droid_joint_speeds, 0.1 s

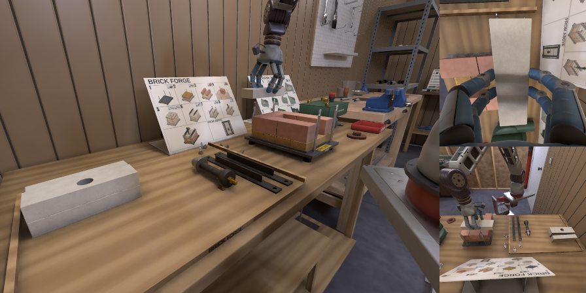R joints 61 37 84 8 60 -33, 594 -534 1042, 10 6 -99, 84 -53 5, 50, tips 18 -34 146, 18 33 146, -18 32 146, -18 -34 146. Torso joints 457. Base. Camera 501 288 1096, 30 -89 -34, -95 -32 -1

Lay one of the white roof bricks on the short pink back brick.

[0.19, 0.10, -0.17, -0.01, 0.07, -0.32, 0.72, 0.000, 0.000, 0.000, 0.000, 0.000, 0.000, 0.000, 0.000, 0.000, 0.000, 0.000, 0.000, 0.000, 0.000, 0.000, 0.00]
